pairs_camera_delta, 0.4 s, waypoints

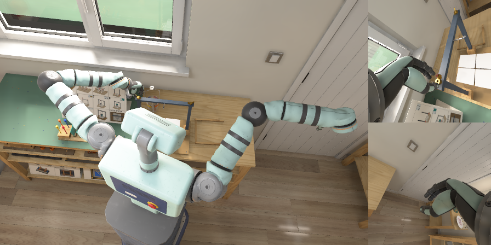R 558 11 1074, -7 53 84, 51 -71 49, 22, tips 12 22 104, 20 56 105, 5 57 105. L -250 -150 1407, -7 54 84, -69 58 -43, 18, tips 12 -24 104, 20 -55 105, 5 -54 105. Base. Camera 1486, 7 -53 -84

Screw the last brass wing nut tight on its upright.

R: position x=+0 y=+0 z=+0 grip=+1 thumb thumb_x=+0 thumb_y=+0 thumb_z=+0 index index_x=+0 index_y=+0 index_z=+0 middle middle_x=+0 middle_y=+0 middle_z=+0 | L: position x=+0 y=-1 z=-1 rotation rx=+3.2 ry=-25.3 rz=-39.4 thumb thumb_x=+0 thumb_y=-1 thumb_z=-1 index index_x=+0 index_y=+0 index_z=+0 middle middle_x=+0 middle_y=+0 middle_z=+0 | base forward=+0 left=+0 turn_left=+0.0
